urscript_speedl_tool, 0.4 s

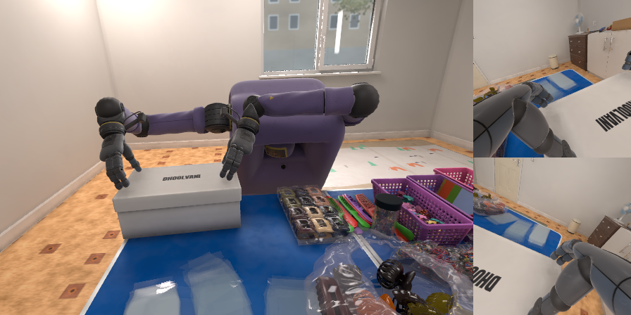R -294 256 595, 31 95 -2, -1 -2 -100, 83, tips 18 -10 104, 26 91 107, 7 91 107. L -38 254 624, -46 89 -6, -8 3 100, 83, tips 18 10 104, 26 -92 107, 7 -92 107. Camera 409, -1 34 94, 100 4 0

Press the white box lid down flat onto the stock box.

speedl(in_tool([0.055, 0.030, 0.058, -0.06, -0.13, 0.00]), a=5) # right
rq_move(0) # right
set_thumb([-0.001, 0.000, 0.001]) # right
set_index([0.000, 0.000, 0.000]) # right
set_middle([0.000, 0.000, 0.000]) # right
speedl(in_tool([0.039, -0.046, 0.071, 0.00, 0.08, 0.17]), a=5) # left
rq_move(2) # left
set_thumb([-0.001, 0.001, 0.000]) # left
set_index([0.000, 0.000, 0.000]) # left
set_middle([0.000, 0.000, 0.000]) # left
